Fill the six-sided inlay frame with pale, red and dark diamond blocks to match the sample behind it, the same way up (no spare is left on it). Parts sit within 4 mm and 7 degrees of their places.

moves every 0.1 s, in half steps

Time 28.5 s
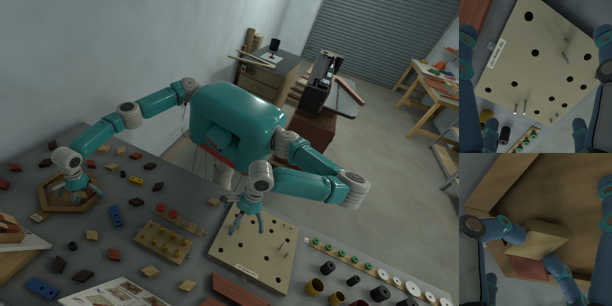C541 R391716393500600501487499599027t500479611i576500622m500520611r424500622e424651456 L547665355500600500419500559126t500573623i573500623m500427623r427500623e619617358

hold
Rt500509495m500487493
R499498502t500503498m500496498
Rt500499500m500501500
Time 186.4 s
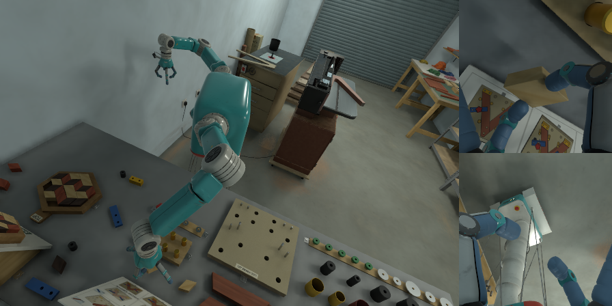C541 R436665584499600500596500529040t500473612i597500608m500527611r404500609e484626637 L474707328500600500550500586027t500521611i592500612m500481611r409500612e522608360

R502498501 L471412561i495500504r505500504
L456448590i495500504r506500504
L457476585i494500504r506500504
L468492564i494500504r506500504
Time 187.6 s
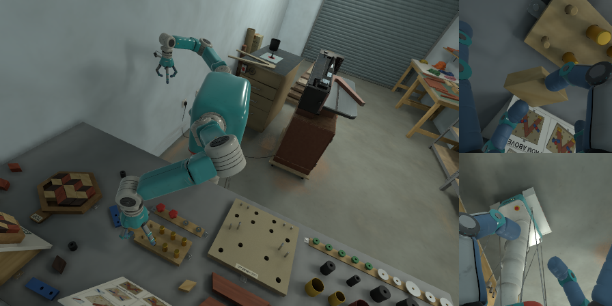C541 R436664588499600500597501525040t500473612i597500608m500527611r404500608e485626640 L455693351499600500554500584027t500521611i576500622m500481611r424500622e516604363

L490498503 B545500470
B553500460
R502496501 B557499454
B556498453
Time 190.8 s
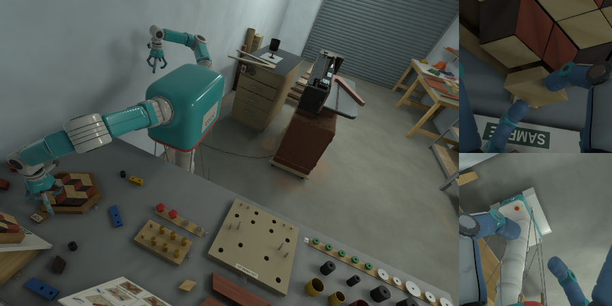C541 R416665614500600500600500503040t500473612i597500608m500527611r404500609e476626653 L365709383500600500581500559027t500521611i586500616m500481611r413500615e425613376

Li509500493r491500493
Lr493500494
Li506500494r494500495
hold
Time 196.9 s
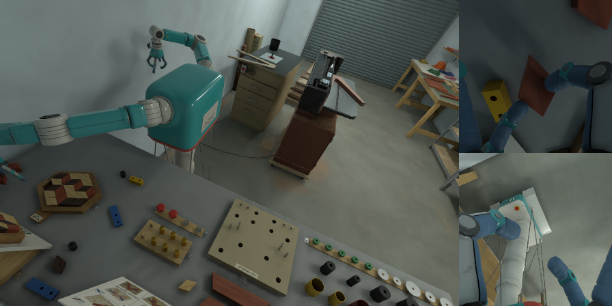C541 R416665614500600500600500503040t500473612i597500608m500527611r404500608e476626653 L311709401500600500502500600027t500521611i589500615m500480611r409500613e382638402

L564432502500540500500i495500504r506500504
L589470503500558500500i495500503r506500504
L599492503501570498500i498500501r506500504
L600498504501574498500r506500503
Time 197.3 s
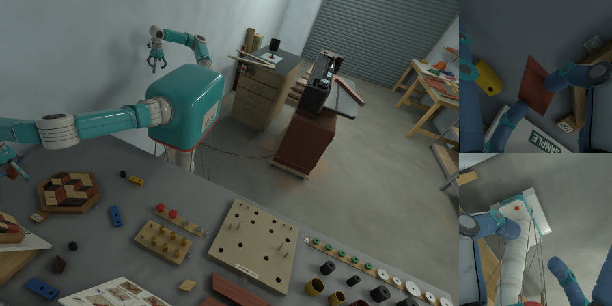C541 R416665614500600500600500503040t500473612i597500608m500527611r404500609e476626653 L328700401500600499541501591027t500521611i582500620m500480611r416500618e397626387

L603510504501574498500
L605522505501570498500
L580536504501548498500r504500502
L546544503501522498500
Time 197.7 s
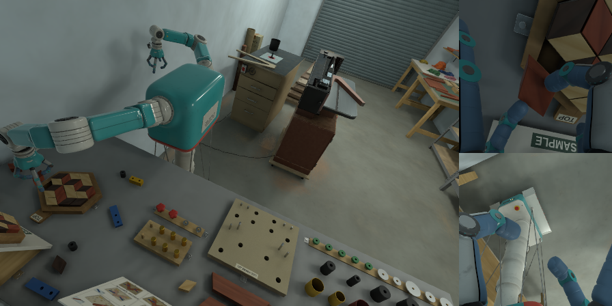C541 R416665614500600500600500503040t500473612i597500608m500527611r404500608e476626653 L349704402499600500579501562027t500521611i580500620m500480611r421500620e411620379

L519532502
L506512499
L503498500500500500500
hold
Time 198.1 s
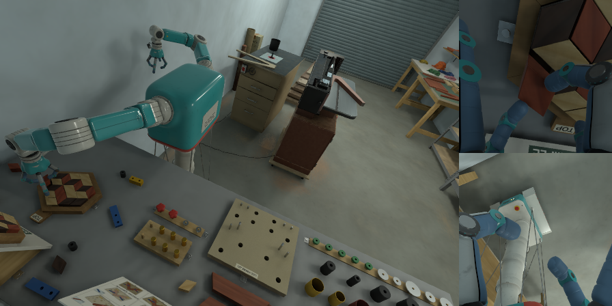C541 R416665614500600500600500503040t500473612i597500608m500527611r404500609e476626653 L351709402500600500581500559027t500521611i580500620m500480611r424500622e411621379

Lm500517490r495500497
Lr490500494
Lr490500494
Lm500517489r490500494
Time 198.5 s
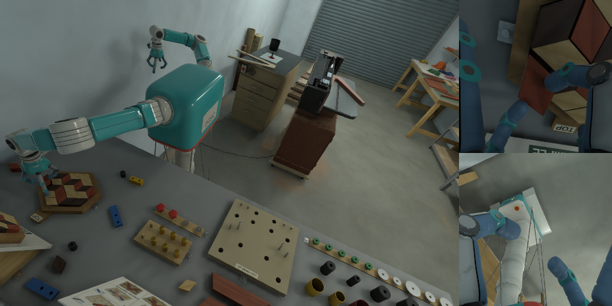C541 R416665614500600500600500503040t500473612i597500608m500527611r404500609e476626653 L351709402500600500581500559027t500521611i580500620m500480611r416500617e411620379

Lr490500493
Lr491500493
Lr492500494
Lr493500494
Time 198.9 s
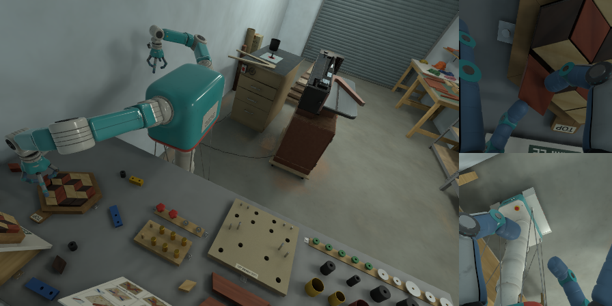C541 R416665614500600500600500503040t500473612i597500608m500527611r404500609e476626653 L351709402500600500581500559027t500521611i580500620m500480611r406500610e411620379

hold
hold
L501500498
L500504500500496500500
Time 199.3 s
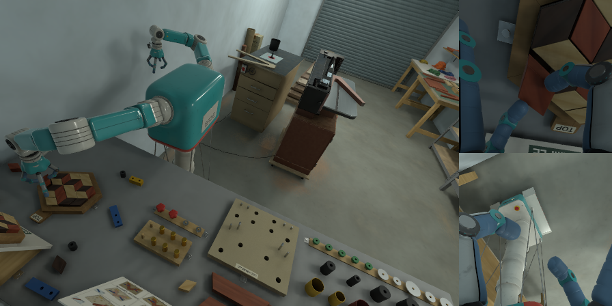C541 R416665614500600500600500503040t500473612i597500608m500527611r404500609e476626653 L351709402500600500581500559027t500521611i580500620m500480611r404500608e411621379

L500508500500492500500
L500510500
L503508500
L506506499
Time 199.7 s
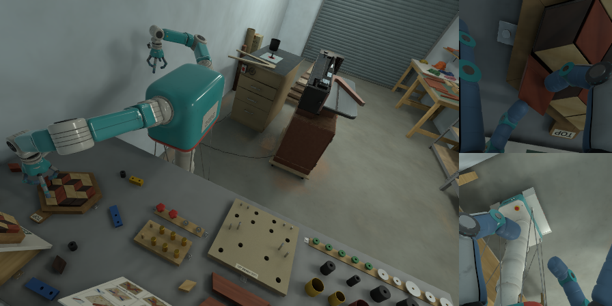C541 R416665614500600500600500503040t500473612i597500608m500527611r404500609e476626653 L351711402500600500578500562027t500521611i580500620m500480611r404500608e410621379

L507506500
L506506502
L506506502
L503506500
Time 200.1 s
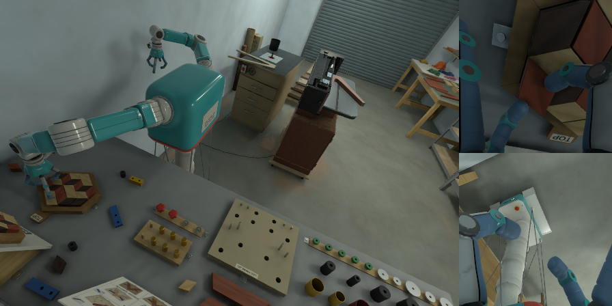C541 R416665614500600500600500503040t500473612i597500608m500527611r404500608e476626653 L352713403500600500578500562027t500521611i580500620m500480611r404500608e410622379

L500508500
L500506500
L500504500
hold
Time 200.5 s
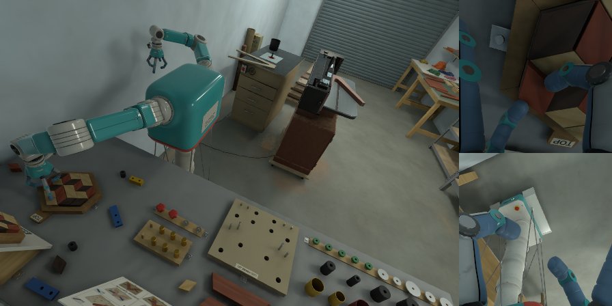C541 R416665614500600500600500503040t500473612i597500608m500527611r404500609e476626653 L352715403500600500578500562027t500521611i580500620m500480611r404500608e409623379

hold
L501498498t500490493i504500498m500515490r497500497
L501500498t500495497i502500499m500507496r499500499
Lt500501500i499500500m500499500r500500501
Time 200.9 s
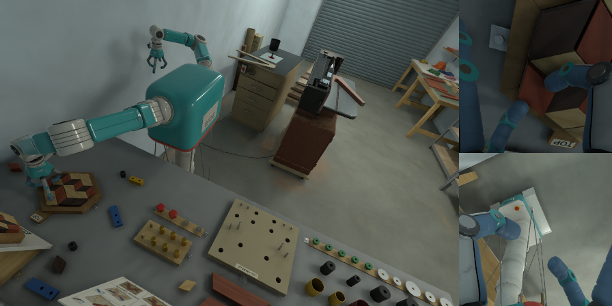C541 R416665614500600500600500503040t500473612i597500608m500527611r404500609e476626653 L352716403500600500578500562027t500521611i582500619m500480611r403500608e409623380

Lt500502500i498500501m500498500
Lt500504500m500497500
L500494500t500506500i502500499m500493500
L500482500i510500494
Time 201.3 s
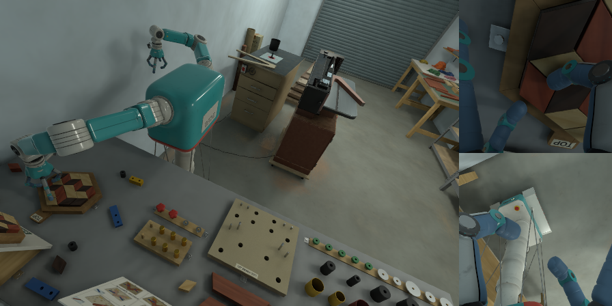C541 R416665614500600500600500503040t500473612i597500608m500527611r404500609e476626653 L352715403500600500578500562033t500524611i581500620m500478612r404500609e409623380

L503464500i512500491
L503434500r499500500
L501404498i508500494
L507390490i506500495
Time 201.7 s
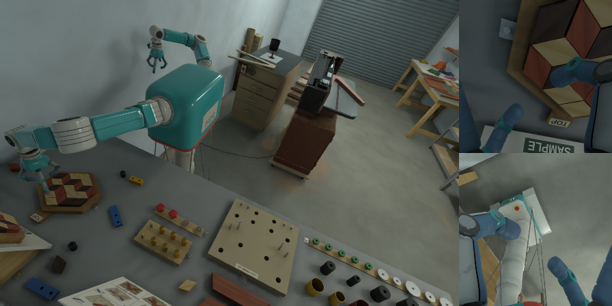C541 R416665614500600500600500503040t500473612i597500608m500527611r404500609e476626653 L352702402500600500578500562040t500527611i592500612m500473611r403500608e414618378

L515394477
L528418444
L541450413i503500497e565478487
L550476399i502500498e564484489
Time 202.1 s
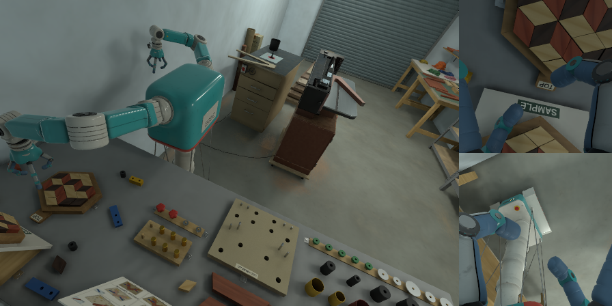C541 R416665614500600500600500503040t500473612i597500608m500527611r404500609e476626653 L358685391500600500578500562041t500527611i593500611m500473611r404500608e427611376

L550492402e556486493
L539498419
L528498444i502500498
L515498471i502500498
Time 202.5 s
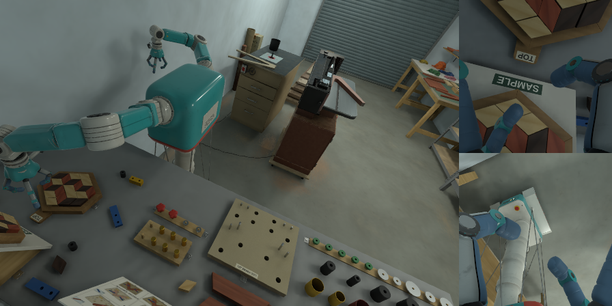C541 R416665614500600500600500503040t500473612i597500608m500527611r404500609e476626653 L366684374500600500579500562041t500527611i592500612m500473611r404500608e436609375

hold
Li504500496
hold
hold
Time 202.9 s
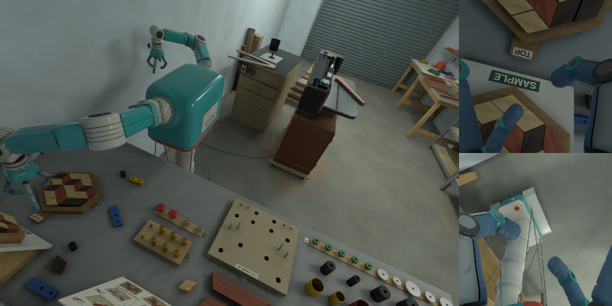C541 R416665614500600500600500503040t500473612i597500608m500527611r404500608e476626653 L367684372500600500578500562041t500527611i592500612m500473611r404500608e437609375

hold
hold
hold
hold
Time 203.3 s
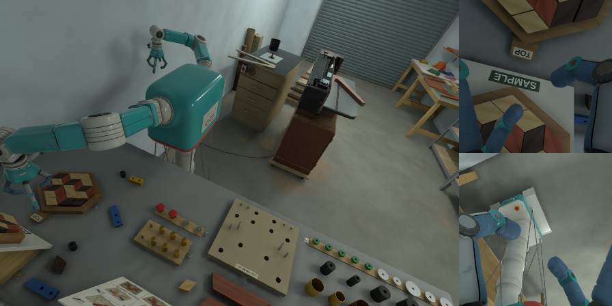C541 R416665614500600500600500503040t500473612i597500608m500527611r404500609e476626653 L367684372500600500578500562041t500527611i592500612m500473611r404500608e436609375

hold
hold
hold
hold
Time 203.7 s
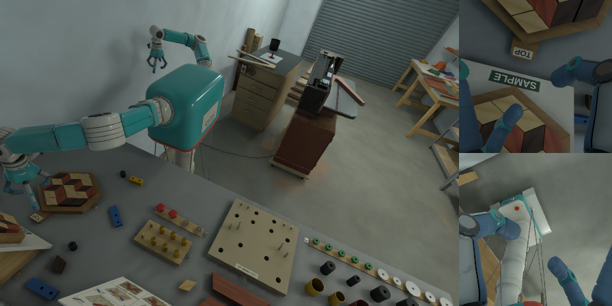C541 R416665614500600500600500503040t500473612i597500608m500527611r404500609e476626653 L367684372500600500578500562041t500527611i592500612m500473611r404500608e436609375

hold
hold
hold
hold
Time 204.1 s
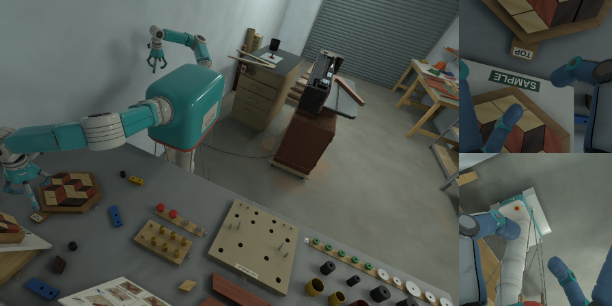C541 R416665614500600500600500503040t500473612i597500608m500527611r404500609e476626653 L367684372500600500578500562041t500527611i592500612m500473611r404500608e436609375

done
